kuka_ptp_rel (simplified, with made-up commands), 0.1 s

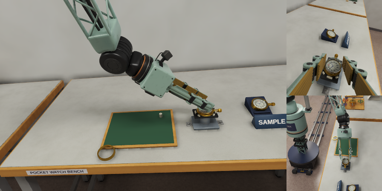R joints -62 50 106 -107 42 -30, 656 717 100, 79 13 -60, 17 -99 1, 51. Torso joints 156. Camera 515 73 489, -9 87 -48, 99 5 -9

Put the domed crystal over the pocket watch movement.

PTP_REL {A1 0.01, A2 0.10, A3 -0.05, A4 -0.05, A5 0.01, A6 0.06}
GRIP(47.2)
